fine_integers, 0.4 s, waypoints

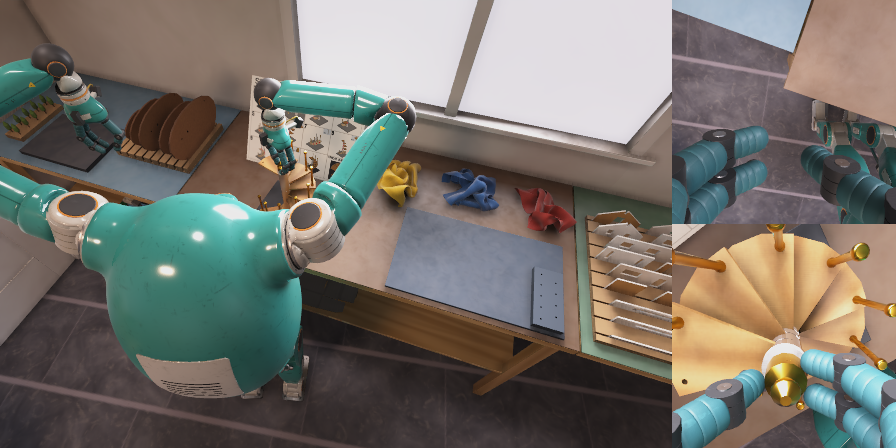R 366 -105 233, 1 0 -100, -73 -68 -1, 22, tips 0 -20 145, 12 18 147, -12 19 146. L 322 331 326, 0 0 -100, 0 -100 0, 19, tips 0 19 145, 12 -18 146, -12 -18 146. Base. Camera -369 -296 992, 57 3 -82, 5 -100 0
36586,-10543,23298,-28716,12577,-62,2185,0,-2017,14541,1152,1816,14699,-1152,1941,14647,32154,33103,32621,-31371,4,0,1943,0,1896,14528,1151,-1756,14646,-1152,-1757,14646,0,0,0

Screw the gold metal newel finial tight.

36583,-10558,23217,-27383,15269,-75,389,0,-1177,14278,1152,1039,14432,-1152,1319,14466,32149,33097,32646,-31371,5,-1,2010,0,1876,14512,1151,-1760,14620,-1152,-1760,14620,-3,-2,0
